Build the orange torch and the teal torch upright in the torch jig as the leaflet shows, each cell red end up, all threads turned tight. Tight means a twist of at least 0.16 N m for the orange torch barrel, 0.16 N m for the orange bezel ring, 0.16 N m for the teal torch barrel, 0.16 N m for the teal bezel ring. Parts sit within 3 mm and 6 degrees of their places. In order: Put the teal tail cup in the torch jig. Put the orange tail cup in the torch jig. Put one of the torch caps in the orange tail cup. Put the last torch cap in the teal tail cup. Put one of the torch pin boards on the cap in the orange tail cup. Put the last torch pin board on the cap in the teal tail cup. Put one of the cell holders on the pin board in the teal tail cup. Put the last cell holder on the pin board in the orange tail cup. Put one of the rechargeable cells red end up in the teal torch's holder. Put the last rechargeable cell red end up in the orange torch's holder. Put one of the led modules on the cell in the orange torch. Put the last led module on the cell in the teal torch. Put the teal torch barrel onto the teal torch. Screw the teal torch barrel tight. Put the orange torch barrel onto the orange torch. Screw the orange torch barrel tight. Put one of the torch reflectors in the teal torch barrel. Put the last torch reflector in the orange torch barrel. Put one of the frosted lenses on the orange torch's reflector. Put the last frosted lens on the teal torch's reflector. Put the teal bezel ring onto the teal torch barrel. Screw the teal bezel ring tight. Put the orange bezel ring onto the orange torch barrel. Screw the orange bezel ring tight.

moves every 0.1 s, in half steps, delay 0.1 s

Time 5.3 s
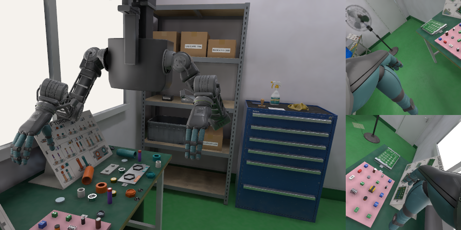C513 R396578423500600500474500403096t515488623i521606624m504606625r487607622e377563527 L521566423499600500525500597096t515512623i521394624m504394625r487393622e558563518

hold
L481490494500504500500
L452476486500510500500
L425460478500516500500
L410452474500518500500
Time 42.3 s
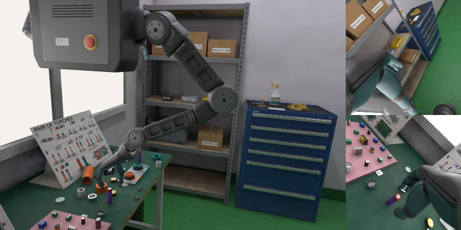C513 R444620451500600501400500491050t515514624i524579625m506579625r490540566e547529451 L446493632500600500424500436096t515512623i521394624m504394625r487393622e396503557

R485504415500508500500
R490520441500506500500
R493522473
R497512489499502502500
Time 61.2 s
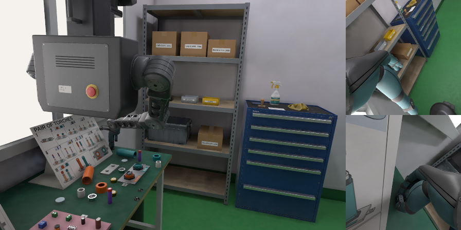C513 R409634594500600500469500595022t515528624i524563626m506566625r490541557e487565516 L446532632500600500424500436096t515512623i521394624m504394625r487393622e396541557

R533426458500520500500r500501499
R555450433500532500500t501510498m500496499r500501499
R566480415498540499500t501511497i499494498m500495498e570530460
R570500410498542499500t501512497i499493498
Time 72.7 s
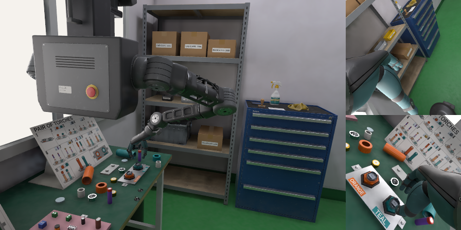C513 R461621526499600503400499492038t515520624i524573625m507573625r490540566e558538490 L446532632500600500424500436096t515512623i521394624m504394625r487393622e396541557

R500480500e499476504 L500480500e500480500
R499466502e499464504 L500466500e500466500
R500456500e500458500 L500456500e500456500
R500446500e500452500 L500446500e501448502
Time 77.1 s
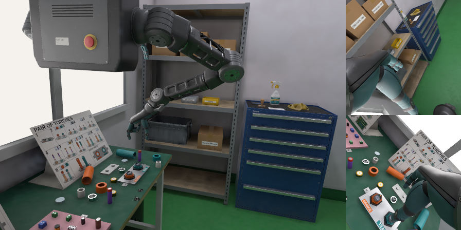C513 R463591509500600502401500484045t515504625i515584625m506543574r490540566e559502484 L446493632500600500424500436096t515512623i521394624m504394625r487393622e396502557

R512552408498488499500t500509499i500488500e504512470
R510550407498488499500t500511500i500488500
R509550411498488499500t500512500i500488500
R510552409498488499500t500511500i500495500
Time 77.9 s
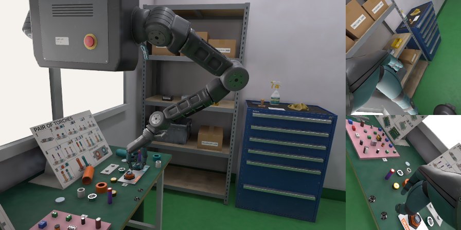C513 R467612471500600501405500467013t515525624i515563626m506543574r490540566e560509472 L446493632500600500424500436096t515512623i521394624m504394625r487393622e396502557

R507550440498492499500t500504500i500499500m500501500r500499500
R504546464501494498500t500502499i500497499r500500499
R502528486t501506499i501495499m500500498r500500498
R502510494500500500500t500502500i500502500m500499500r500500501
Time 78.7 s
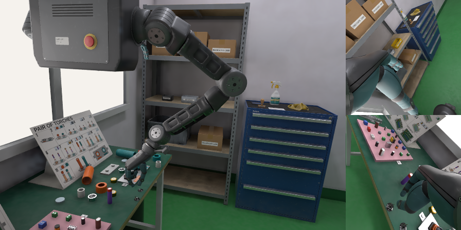C513 R468622460500600500407500462001t516534623i516557624m506543573r490540565e557515468 L446493632500600500424500436096t515512623i521394624m504394625r487393622e396502557

R498542501i499508502m500500502r500500502
R499548502500502500500
R500544500
R501540498
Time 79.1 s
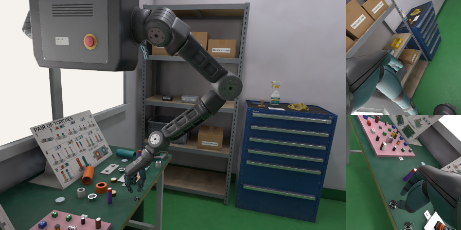C513 R468631460500600500407500463006t515532624i516562625m506543574r490540566e553520471 L446493632500600500424500436096t515512623i521394624m504394625r487393622e396502557

R500534500
R499520502
hold
hold
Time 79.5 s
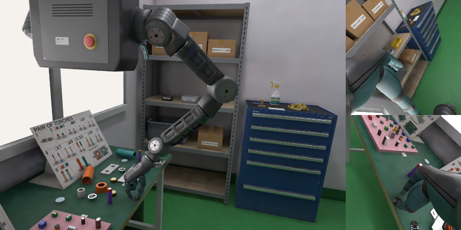C513 R468636460500600500407500463007t514531624i516562625m506543574r490540566e551522473 L446493632500600500424500436096t515512623i521394624m504394625r487393622e396502557

R500500500
Rt500506500i500496500
hold
Ri500495500
Rt500505500i500495500
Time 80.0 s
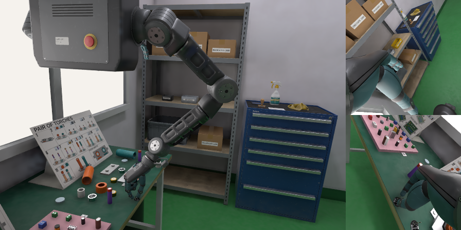C513 R468636460500600501407500463000t515537624i516559625m506543574r490540566e551522473 L446493632500600500424500436096t515512623i521394624m504394625r487393622e396502557

Rt500505500i500495500
Ri501495500
Ri501495500
R498500499t501505498i501495498r500500499
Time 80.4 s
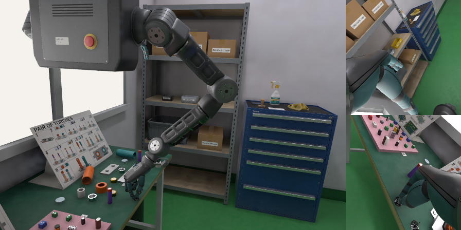C513 R468636460500600501407500463000t515541625i516554626m506543574r490540566e551522473 L446493632500600500424500436096t515512623i521394624m504394625r487393622e396502557

Rt501510496i501491496m500500497r500500497
Rt502513495i502490495
Ri502490496m500500497r500500497
Rt502510496m500500497r500500497
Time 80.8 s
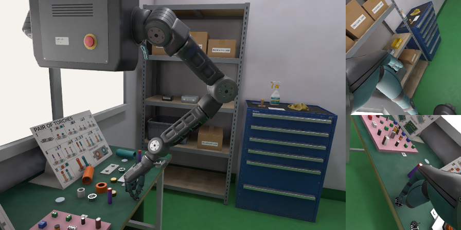C513 R468636460500600500407500463000t515543624i517552625m506543571r490540563e550522473 L446493632500600500424500436096t515512623i521394624m504394625r487393622e396502557

Rt501510497m500500497
Rm500500497r500500497
hold
Rm500500497r500501497
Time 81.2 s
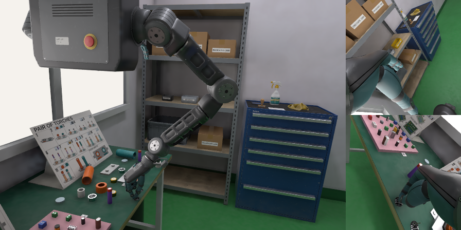C513 R468636460500600501407500463000t515543624i517553625m506544568r490540560e550522473 L446493632500600500424500436096t515512623i521394624m504394625r487393622e396502557

R499496502
R496482515500506500500
R489466532500514500500t502509496m500501497r500501498
R479464557500524500500
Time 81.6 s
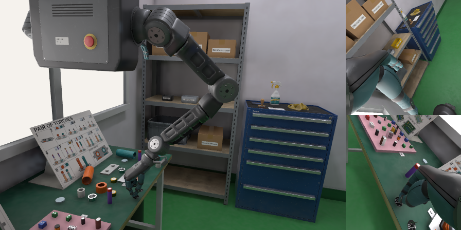C513 R467632463500600501406500467000t515543624i517553625m506544565r490541557e552521471 L446493632500600500424500436096t515512623i521394624m504394625r487393622e396502557

R471470577500534500500
R466476588500538500500
R468476591500538500500
R468474589500538500500
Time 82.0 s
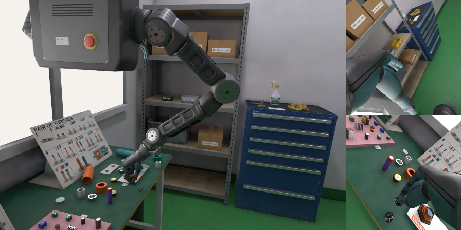C513 R461627480501600500400501492000t515543623i517552625m506545563r490542556e552522468 L446493632500600500424500436096t515512623i521394624m504394625r487393622e396502557

R466474588500538500500
R467476586502538501500
R470480581502534501500
R479498558502526501500
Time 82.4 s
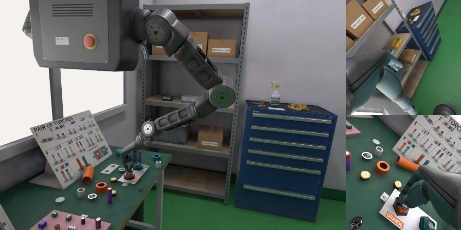C513 R454622498501600500402501518000t515543623i517552625m506545563r490542556e548527466 L446493632500600500424500436096t515512623i521394624m504394625r487393622e396502557

R488516536502516501500
R494518513
R498508506500502500500
hold
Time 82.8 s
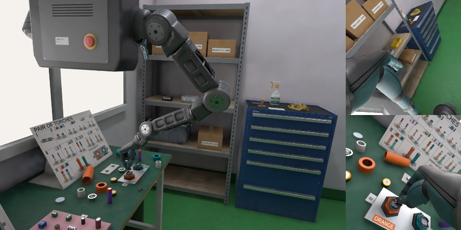C513 R452624502501600500403501525000t515543623i517552625m506545563r490542556e545529466 L446493632500600500424500436096t515512623i521394624m504394625r487393622e396502557

hold
R501500496501510498500
R501500496501522496500
R502502492502528494500
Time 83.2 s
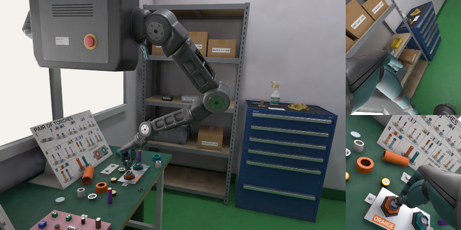C513 R452624502502600500405502532000t515543623i517552625m506545563r490542556e545531462 L446493632500600500424500436096t515512623i521394624m504394625r487393622e396502557

R503502497504526495500
R502508499503518497500
R502510501501510498500
R500508500t503509497r500501500
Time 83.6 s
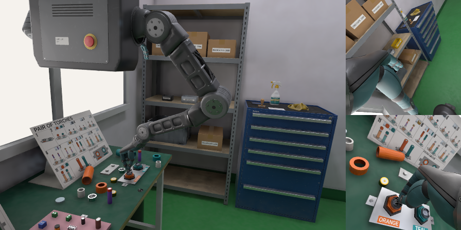C513 R453626502504600501411504545000t515543623i517552625m506545563r490542556e542533454 L446493632500600500424500436096t515512623i521394624m504394625r487393622e396502557

hold
hold
hold
hold
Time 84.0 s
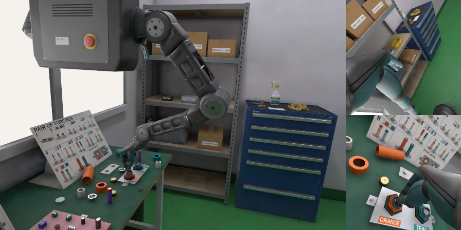C513 R453626502505600500411504545000t515543624i517552625m506545563r490543556e542534454 L446493632500600500424500436096t515512623i521394624m504394625r487393622e396502557

R499502502501498496500
R499504502
R499506502501498496500
R499504502501498496500
R498502501
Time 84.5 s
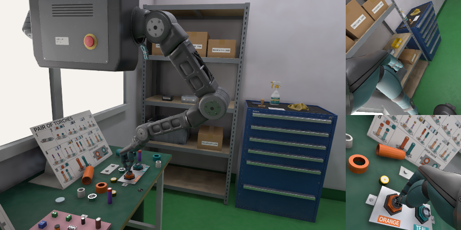C513 R453627502507600501410506544000t515543624i517552625m506545563r490543556e541534454 L446493632500600500424500436096t515512623i521394624m504394625r487393622e396502557

R496500501
R496500501
R498500499499500502500
R502502501500500506500
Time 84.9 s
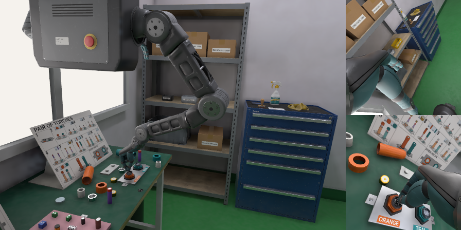C513 R452627502508600502410506544000t515543624i517552625m506545563r490543556e540535454 L446493632500600500424500436096t515512623i521394624m504394625r487393622e396502557

R506502500503500511500
R506502500504500514500
R505502497502500513500
R505504497502500513500
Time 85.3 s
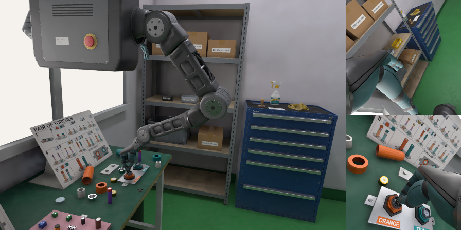C513 R453627502501600503410500544000t516543624i517552625m506545563r490543556e542533454 L446493632500600500424500436096t515512623i521394624m504394625r487393622e396502557

R504502499503500511500
hold
hold
hold
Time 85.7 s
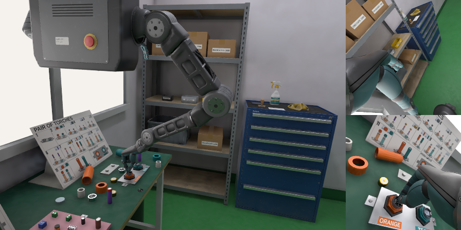C513 R453628502494600505410492544000t516543624i517552625m506545563r490543556e544532454 L446493632500600500424500436096t515512623i521394624m504394625r487393622e396502557

hold
Rt501505498i500495498
Rt500501500i500499500
Rt500498500i500502500
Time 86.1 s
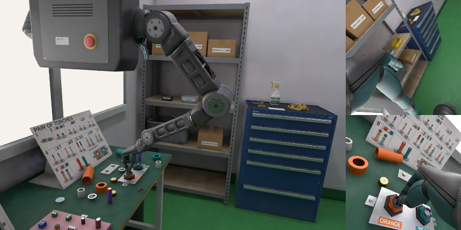C513 R453628502494600505410493544000t515542624i517553625m506545563r490543556e544532455 L446493632500600500424500436096t515512623i521394624m504394625r487393622e396502557

Rt500496500i500504500
Rt500491500i499509500m500500502r500499502
Rt500490500i499510500m500499505r500499505
Ri499506500m500499504r500499505
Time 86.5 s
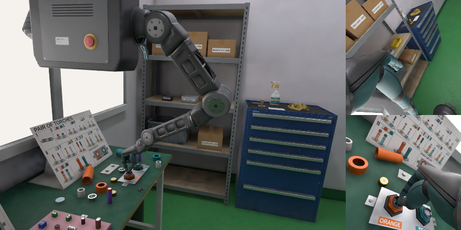C513 R453628502494600505410493544001t515536624i516559625m506545564r490542557e544532455 L446493632500600500424500436096t515512623i521394624m504394625r487393622e396502557

Ri499502500m500499507r500499506
Rr500499505
Rm500500505r500499504
hold
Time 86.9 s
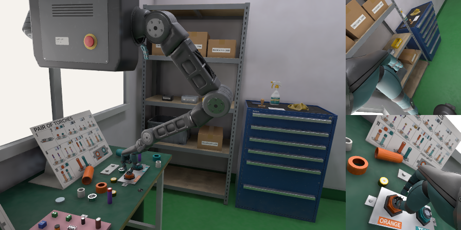C513 R453628502494600505410493544007t515531624i515563625m506543571r490541563e544532455 L446493632500600500424500436096t515512623i521394624m504394625r487393622e396502557

Rm500500502
R504488495501492498500r500500501
R508466486501480498500
R517460476501462498500
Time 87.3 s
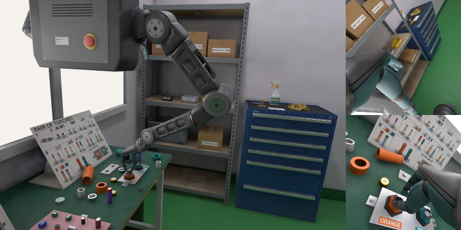C513 R454625500495600505408493538007t515531624i515563625m506543574r490540566e547529457 L446493632500600500424500436096t515512623i521394624m504394625r487393622e396502557

R528478462499444496500e540450572
R533494451499430496500e527452585
R535500444497424495500
R539502445500420494500
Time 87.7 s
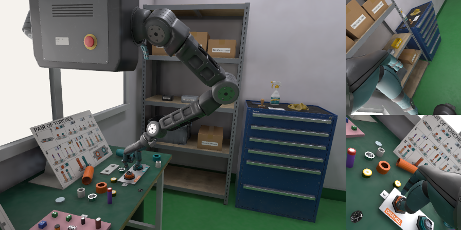C513 R460622491496600503400496494007t515531624i515563625m506543574r490541566e553519473 L446493632500600500424500435096t515512623i521394624m504394625r487393622e396502557

R539502445498418493500
R536502442497420495500
R535502445497424495500
R530502454497438495500e488502521
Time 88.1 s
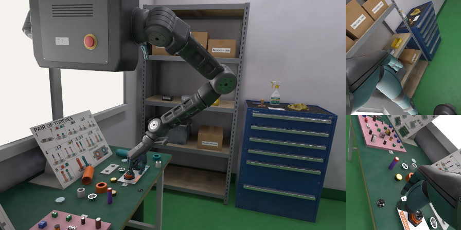C513 R468622480499600501419500442007t515531624i515563625m506543574r490541566e552514486 L446493632500600500424500436096t515512623i521394624m504394625r487393622e396502557

R515500475499464496500e492506506
hold
hold
hold
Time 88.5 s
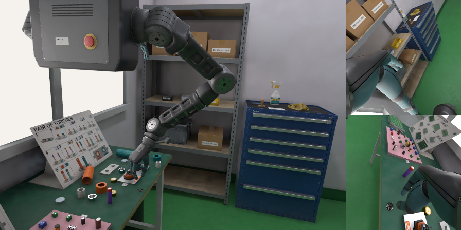C513 R470622476500600501429501430007t515531624i515563625m506543574r490541566e551514487 L446493632500600500424500436096t515512623i521394624m504394625r487393622e396502557

hold
R498522499
R499542498500502500500
R499550498
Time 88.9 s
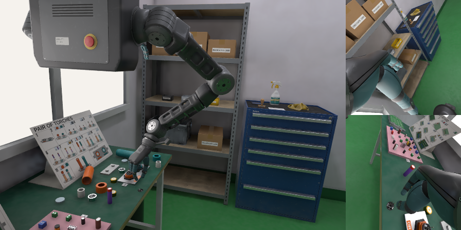C513 R470626476501600501428501430007t515531624i515563625m506543574r490541566e549517487 L446493632500600500424500436096t515512623i521394624m504394625r487393622e396502557

R501544498
R500538500
R500534500
R500520500
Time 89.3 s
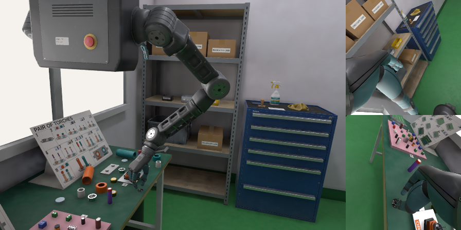C513 R470634476501600500428501430007t515531624i515563625m506543574r490541566e546520487 L446493632500600500424500436096t515512623i521394624m504394625r487393622e396502557

R500508500
hold
hold
Rt500504500i501496500
hold
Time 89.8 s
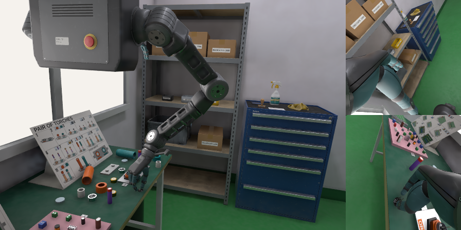C513 R470636476500600501428501430006t515531624i516562625m506543574r490541566e545522487 L446493632500600500424500436096t515512623i521394624m504394625r487393622e396502557

Ri500496500
Rt500503500i500496500
Ri500496500
Rt500503500i501495500
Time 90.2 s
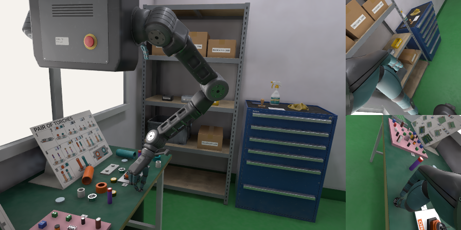C513 R470636476501600501428501430000t515536624i516557625m506543574r490541566e545522487 L446493632500600500424500436096t515512623i521394624m504394625r487393622e396502557

Rt500503500i501495500
Rt500503501i501495500
Rt499503501
Rt500504500
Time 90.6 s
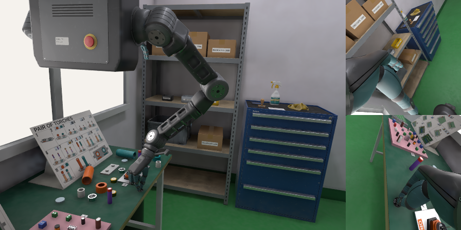C513 R470636476501600501428501430000t515538625i517552626m506543574r490541566e545522487 L446493632500600500424500436096t515512623i521394624m504394625r487393622e396502557

Rt500502499i500497499
Rt501506498i501493498m500500499r500500499
Rt501509496i502489496m500500497r500500497
Rt501511496i502488496
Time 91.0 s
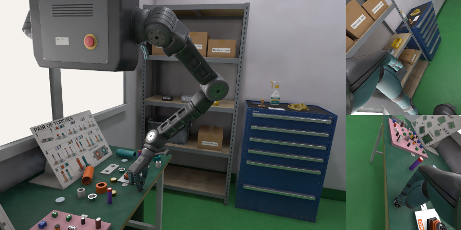C513 R470636476501600501428501430000t515540624i517551625m506543573r490541566e545522487 L446493632500600500424500436096t515512623i521394624m504394625r487393622e396502557

Rt501511496m500500497r500500497
Rm500500497r500500497
Rm500500497
Rt502511496m500500497r500500497
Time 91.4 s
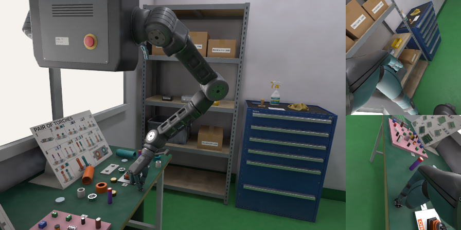C513 R470636476501600501428501430000t515540624i518549625m506543569r490541561e545522487 L446493632500600500424500436096t515512623i521394624m504394625r487393622e396502557

hold
Rm500500497r500501497
hold
hold
Rt503512496m500501498r500501498
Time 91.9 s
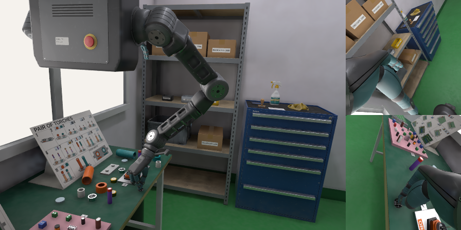C513 R470636476501600501428501430000t515540624i518548625m506543565r490542558e545522487 L446493632500600500424500436096t515512623i521394624m504394625r487393622e396502557

hold
R499496504500502500500
R495480524500514500500
R490464547500526500500
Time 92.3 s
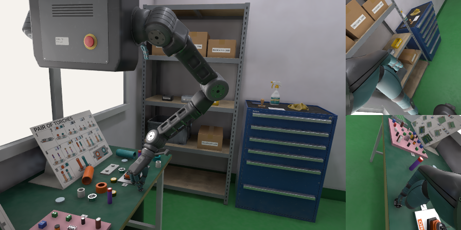C513 R470635477500600501427501431000t515540624i518548625m506544564r490542556e546521487 L446493632500600500424500436096t515512623i521394624m504394625r487393622e396502557

R485464573500540500500e516480503
R480472590499552502500e511484505
R479476600499558502500
R479476602500558500500
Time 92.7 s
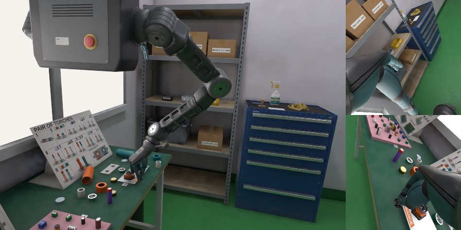C513 R466628492500600500410500457000t515540624i518548625m506544564r490542556e548518487 L446493632500600500424500436096t515512623i521394624m504394625r487393622e396502557

R479478602500558500500
R477478602502558501500
R477476600502558501500
R479480594502556501500
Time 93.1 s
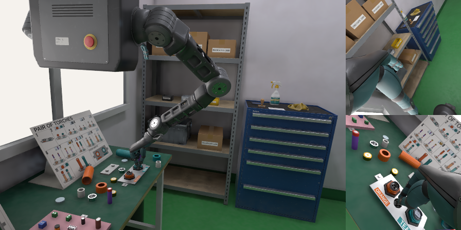C513 R462624511501600500400501492000t515540624i518548625m506544564r490542556e548518488 L446493632500600500424500436096t515512623i521394624m504394625r487393622e396502557

R483498574499544502500
R490514547500528500500
R496516522500514500500t504512496i501492497m500501499r500501500
hold
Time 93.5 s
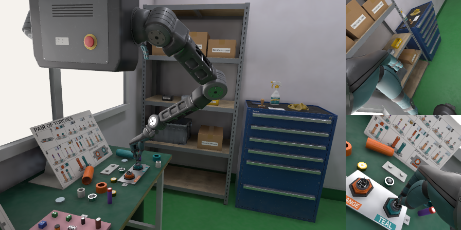C513 R459624527501600500403501524000t515540624i518548625m506544564r490542556e544522488 L446493632500600500424500436096t515512623i521394624m504394625r487393622e396502557

hold
hold
R496500499499508489500
R496502501497516480500
